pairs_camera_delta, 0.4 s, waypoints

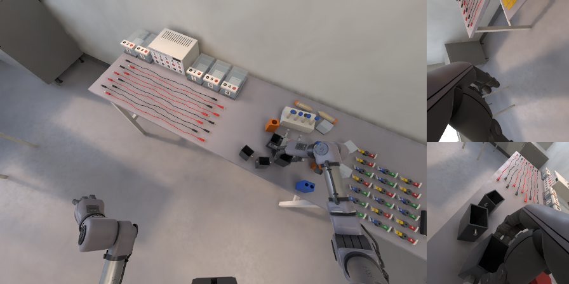R 360 75 822, 1 38 93, -88 -44 19, 53, tips 14 13 124, 24 80 125, 5 80 125, -12 42 56, -28 40 51. L -449 276 595, -68 57 46, 24 77 -59, 96, tips 15 12 123, 26 -105 124, 5 -106 125, -16 -106 122, -40 -102 103. Base. Camera 916, 0 -36 -93

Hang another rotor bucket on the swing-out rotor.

R: position x=+0 y=+6 z=+16 rotation rx=+0.1 ry=+0.2 rz=-0.1 grip=-15 thumb thumb_x=+2 thumb_y=+23 thumb_z=-3 index index_x=-1 index_y=-10 index_z=-1 middle middle_x=+0 middle_y=-11 middle_z=-3 ring ring_x=+0 ring_y=+0 ring_z=+0 little little_x=+0 little_y=+1 little_z=+0 | L: position x=+0 y=+0 z=+0 rotation rx=+0.1 ry=+0.3 rz=-0.1 | base forward=+0 left=+0 turn_left=+0.0
